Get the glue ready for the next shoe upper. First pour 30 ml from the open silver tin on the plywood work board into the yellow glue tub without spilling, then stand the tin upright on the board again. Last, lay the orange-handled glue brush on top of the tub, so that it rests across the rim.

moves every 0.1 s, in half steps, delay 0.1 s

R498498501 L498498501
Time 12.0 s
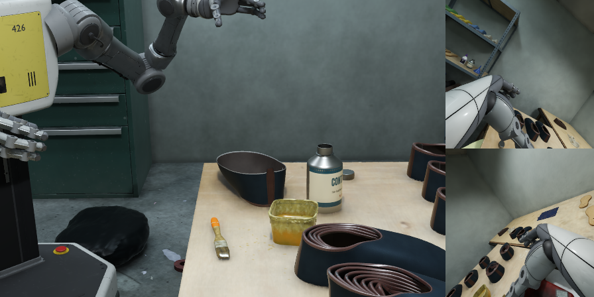C519 R416590536588535532535496406104t509490633i525612635m507613635r489613631e285612548 L507564702540527412409521465104t509510633i525388635m506387635r489387631e433620788

L507506491500502500500
L519520473503508501500
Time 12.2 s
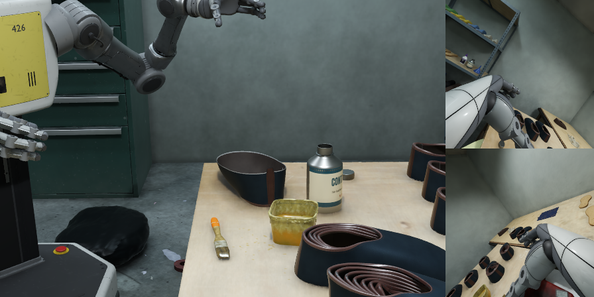C519 R416589536588535532535497406104t509490633i525612635m507613635r489613631e285612548 L507564702540527412409521465104t509510633i525388635m506387635r489387631e433620788

L532536457506512504500
L540546445507516506500
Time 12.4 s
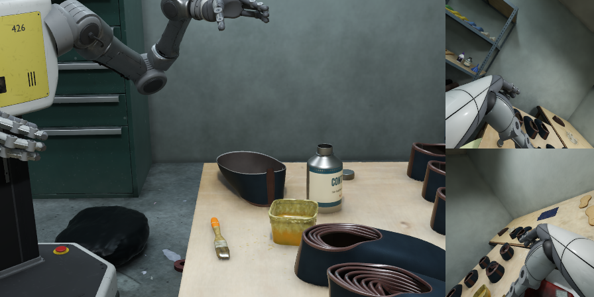C519 R416590536588535532535497406104t509490633i525612635m507613635r489613631e285612548 L510567698536529411407521469104t509510633i525388635m506387635r489387631e434621787

L546552438507518506500
L550556432509518505500
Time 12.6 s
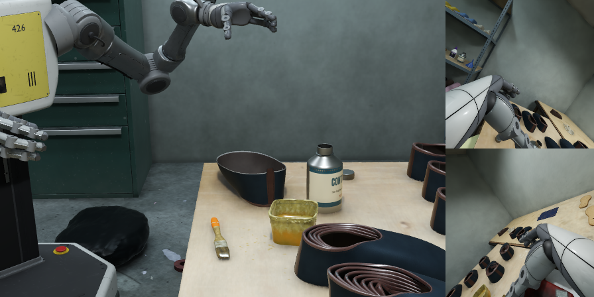C519 R416590536588535532535497406104t509490633i525612635m507613635r489613631e285612548 L514573692530532410405519475104t509510633i525388635m506387635r489387631e438620786

L552558430509518507500
L553558429509518507500
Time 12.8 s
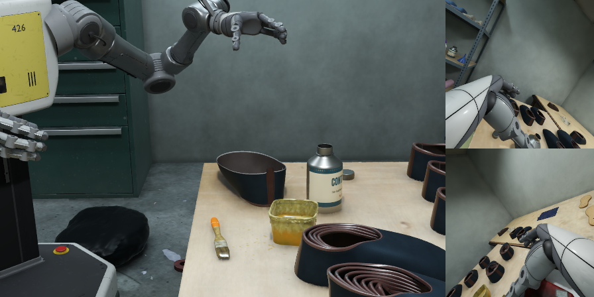C519 R416590536588535532535497406104t509490633i525612635m507613635r489613631e285612548 L520579684523535409403518482104t509510633i525388635m506387635r489387631e443619783

L553558429509520507500
L552558430509520505500e558490462
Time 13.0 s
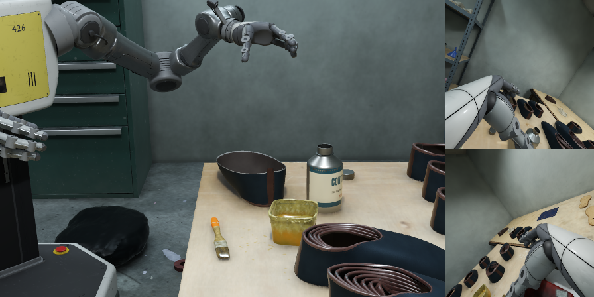C519 R416590536588535531535497406104t509490633i525612635m507613635r489613631e285612548 L525586676516539409402516490104t509510633i525388635m506387635r489387631e448618781

L553558429509518505500e557496453
L553558429507518508500e558498446
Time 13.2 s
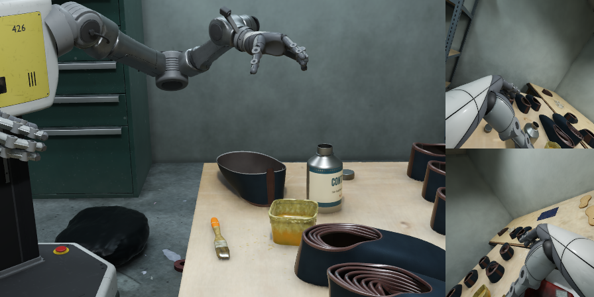C519 R416590536588536531535497406104t509490633i525612635m507613635r489613631e285612548 L531592669508542409401514498104t509510633i525388635m506387635r489387631e454616777

L553558429507518508500e560498439
L553558429509518505500e556506430
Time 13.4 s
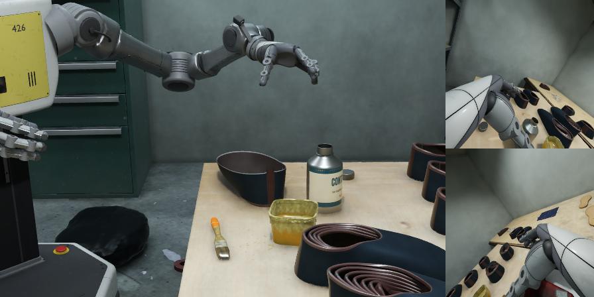C519 R416590536588536531535497406104t509490633i525612635m507613635r489613631e285612548 L536599661500544410401511505104t509510633i525388635m506387635r489387631e460616771

L554558426509520505500e553512418
L554558426509520507500e552514410
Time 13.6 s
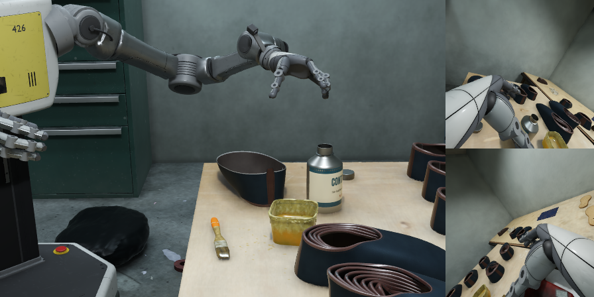C519 R416589536588536531535497406104t509490633i525612635m507613635r489613631e285612548 L542605654493547412401509513104t509510633i525388635m506387635r489387631e466617765

L553558427509518507500e549516403
L551556428509516505500
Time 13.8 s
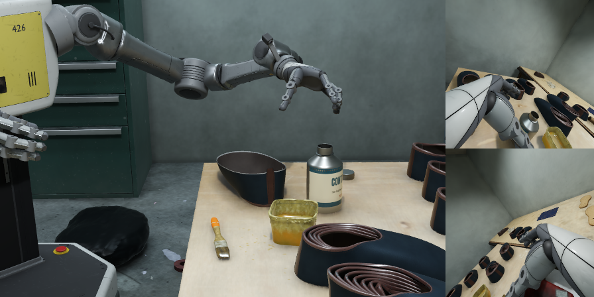C519 R416590536588536531535497406104t509490633i525612635m507613635r489613631e285612548 L547612646485550414402505520104t509510633i525388635m506387635r489387631e472618755

L547550434506516504500
L542544442506514504500
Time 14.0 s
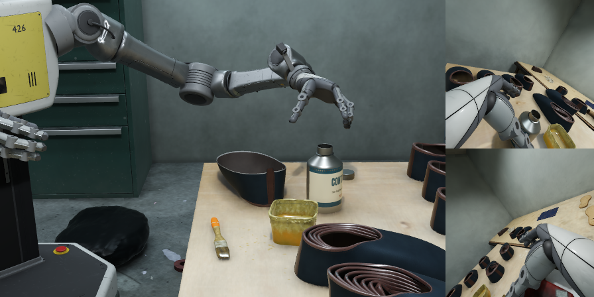C519 R416590536588536531535497406104t509490633i525612635m507613635r489613631e285612548 L552618639478551417404503527104t509510633i525388635m506387635r489387631e476620745

L527530461505510502500
L510512483
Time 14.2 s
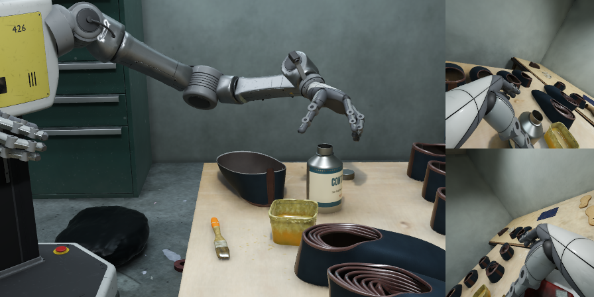C519 R416590536588536531535497406104t509490633i525612635m507613635r489613631e285612548 L556622633473553419405500532104t509510633i525388635m506387635r489387631e480620736

hold
L498496501500498500500
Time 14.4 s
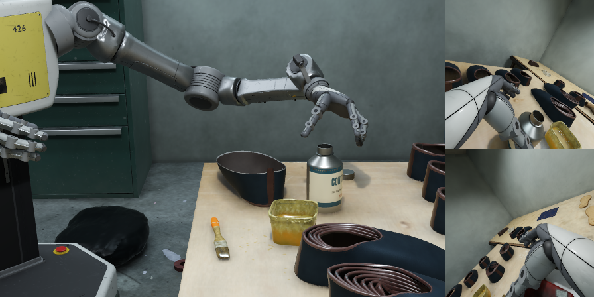C519 R416590536588535532535497406104t509490633i525612635m507613635r489613631e285612548 L557623632472553420406500533104t509510633i525388635m506387635r489387631e481620732

hold
hold
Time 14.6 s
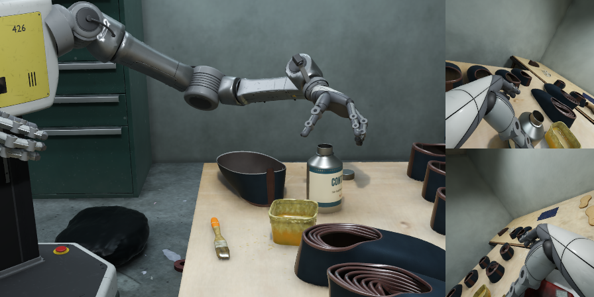C519 R416589536588535532535497406104t509490633i525612635m507613635r489613631e285612548 L557623632472553420405500533104t509510633i525388635m506387635r489387631e481620732

L495512493
L489532483
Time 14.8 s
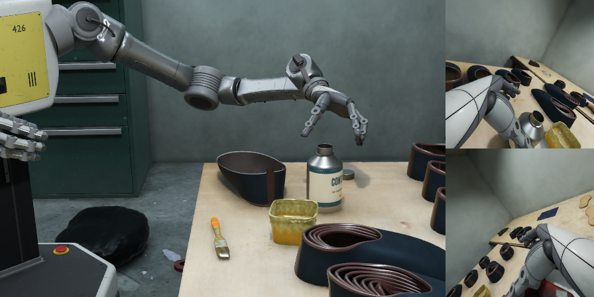C519 R416590536588535532535497406104t509490633i525612635m507613635r489613631e285612548 L557623632472553420405500532104t509510633i525388635m506387635r489387631e481620732

L484554472
L481564463
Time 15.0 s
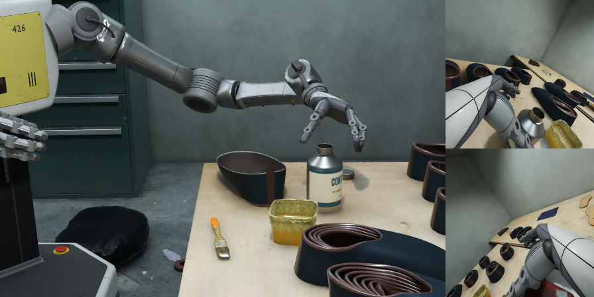C519 R416590536588535532535497406104t509490633i525612635m507613635r489613631e285612548 L556628630472553420405500532104t509510633i525388635m506387635r489387631e480621731

L480562461t501496501i500504501m500504500r500504500
L482556462t501495501i500505501m500505500r500505500
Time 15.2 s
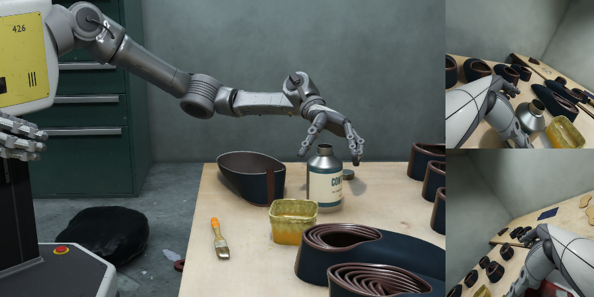C519 R416590536588535532535497406104t509490633i525612635m507613635r489613631e285612548 L554635625472553420405500533104t509510633i525388635m506388635r489387631e479625728

L486544465t500498500i500502500m500501500
L488532470t500493501i500503500m500502500r500502500
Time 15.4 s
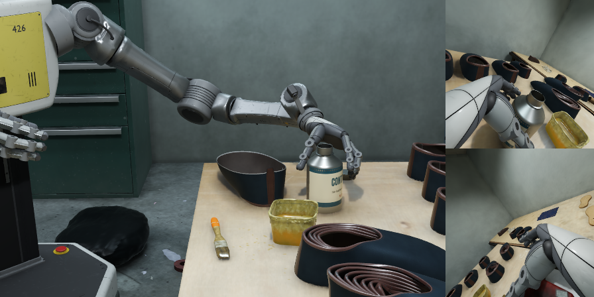C519 R416590536588535532535497406104t509490633i525612635m507613635r489613631e285612548 L553641621472553420405500532098t509506634i525392636m506391635r489391631e477628725

L491518482t500499500i500500499
L495506493t500496501i500502501
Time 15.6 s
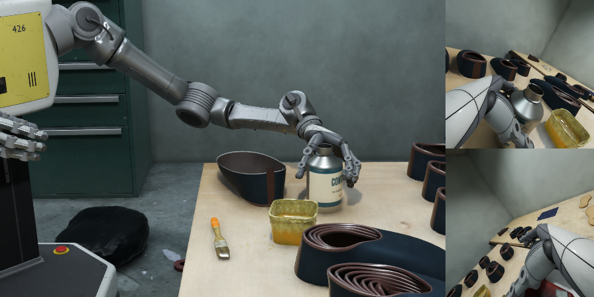C519 R416590536588535532535497406104t509490633i525612635m507613635r489613631e285612548 L552644618472553420405500533095t510503634i525393636m506391635r489392631e476629723

Lt500502499i500499500
hold
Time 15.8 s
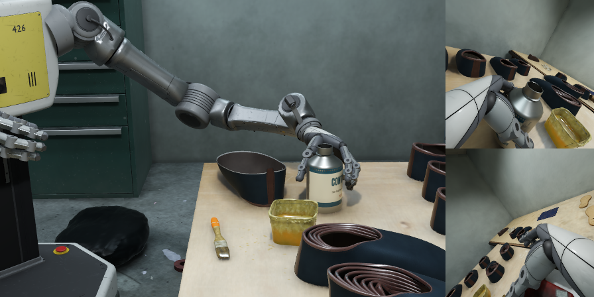C519 R416590536588535532535497406104t509490633i525612635m507613635r489613631e285612548 L551645618472553420405500532094t510503635i525393636m506392635r489392631e476630722

hold
hold
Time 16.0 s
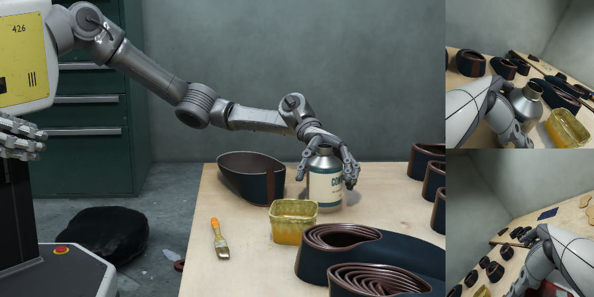C519 R416590536588535532535497406104t509490633i525612635m507613635r489613631e285612548 L551645618472553420405500532095t510504634i525393636m506392635r489392631e476630722

Lt500501500
L497496503
hold
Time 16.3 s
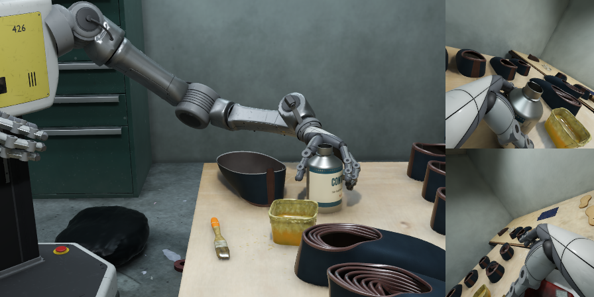C519 R416590536588535532535497406104t509490633i525612635m507613635r489613631e285612548 L551645618472553420405500532096t510505633i525393636m506392635r489392631e476630722

hold
hold
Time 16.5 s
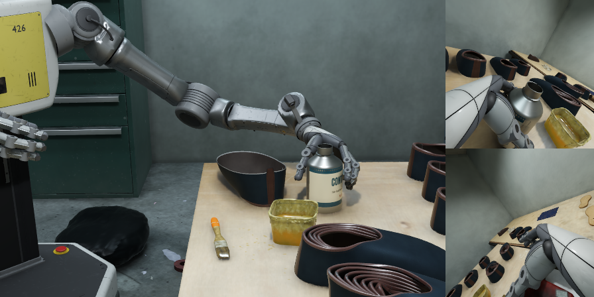C519 R416590536588535532535497406104t509490633i525612635m507613635r489613631e285612548 L551645618473553420405500532096t509505634i525393636m506393635r489392631e476630723

Lt500497500i500501500m500502500r500502500
Lt501495500i500504500m500505500r500505500
Lt501495500i500504500m500505500r500505500
Lt501495500i500504500m500505500r500505500
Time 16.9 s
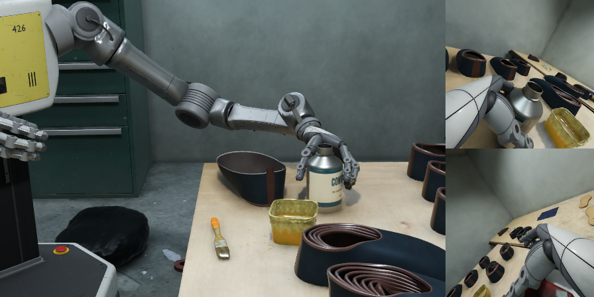C519 R416590536588535532535497406104t509490633i525612635m507613635r489613631e285612548 L551645618472553420405500532089t510501634i525396636m506396635r489395631e476630723

Lt501494500i500504500m500505500r500505500
Lt501494500i500504500m500505500r500505500
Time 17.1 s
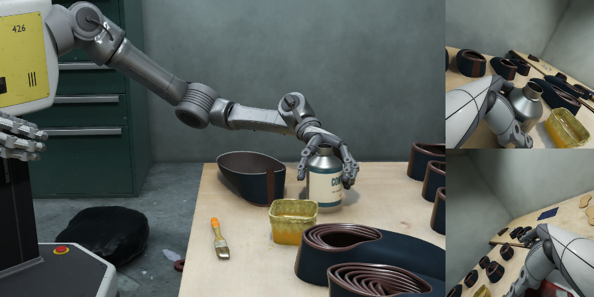C519 R416590536588535532535497406104t509490633i525612635m507613635r489613631e285612548 L551645618472553420405500532084t511499634i525398636m506399635r489398631e476630723

Lt501494500i500504500m500505500r500505500
Lt501494500i500504500m500501500r500505500
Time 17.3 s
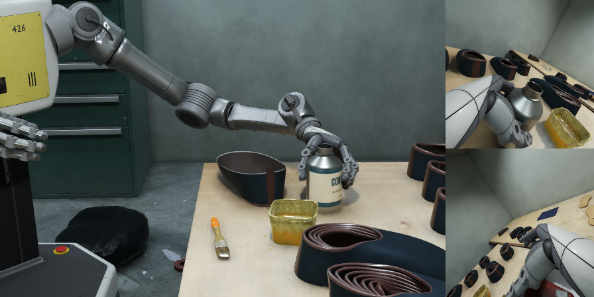C519 R416590536588535532535497406104t509490633i525612635m507613635r489613631e285612548 L551645618472553420405500532077t511495634i525401636m506401635r489402631e476630723

Lt501495500i500504500r500505500
Lt500499500i500504500m500499500r500500501
Lt500492500i500503500m500502500r500501500
Lt501479499i500509500m500506500r500503500
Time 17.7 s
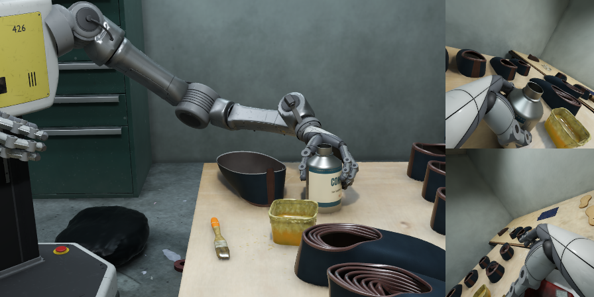C519 R416590536588535532535497406104t509490633i525612635m507613635r489613631e285612548 L551645618472553420405500532074t511493634i525403636m506401635r489403632e476630723

Lt502467496i499516500m500510499
Lt502467495i499517500m500510499r500505500
Lt502466495i499518500m500511499
Lt502467495i499519499
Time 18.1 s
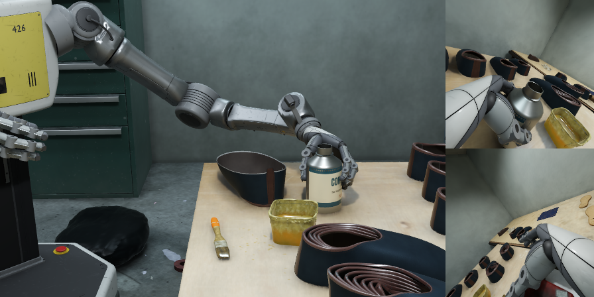C519 R416590536588535532535497406104t509490633i525612635m507613635r489613631e285612548 L551645618472553420405500532071t512490634i525404636m506403635r489404631e476630723

Lt502467495
Lt502467494
